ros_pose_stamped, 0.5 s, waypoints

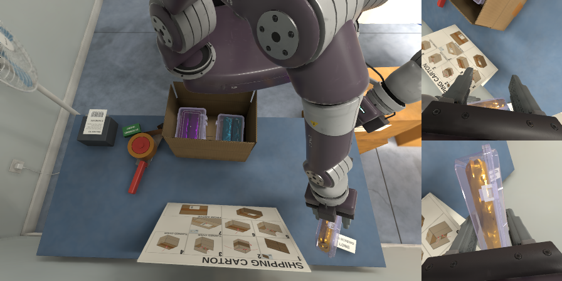R 506 78 266, 50 30 -81, 48 69 55, 51. L 308 109 344, 10 -48 -87, -17 85 -49, 65. Base. Camera 428 -214 825, -34 6 -94, 23 97 -2
right_pose: {position: {x: 0.5060, y: 0.0776, z: 0.2661}, orientation: {x: 0.319, y: 0.897, z: 0.235, w: 0.197}}
right_gripper: {position: 0.0507}
left_pose: {position: {x: 0.3078, y: 0.1090, z: 0.3440}, orientation: {x: -0.094, y: 0.963, z: -0.253, w: 0.027}}
left_gripper: {position: 0.0652}
base: {forward: 0.0000, left: 0.0000, turn_left: 0.000}

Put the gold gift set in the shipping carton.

right_pose: {position: {x: 0.5071, y: 0.0779, z: 0.2657}, orientation: {x: 0.320, y: 0.896, z: 0.235, w: 0.197}}
right_gripper: {position: 0.0452}
left_pose: {position: {x: 0.3089, y: 0.1099, z: 0.3435}, orientation: {x: -0.094, y: 0.963, z: -0.253, w: 0.027}}
base: {forward: 0.0001, left: 0.0000, turn_left: 0.000}
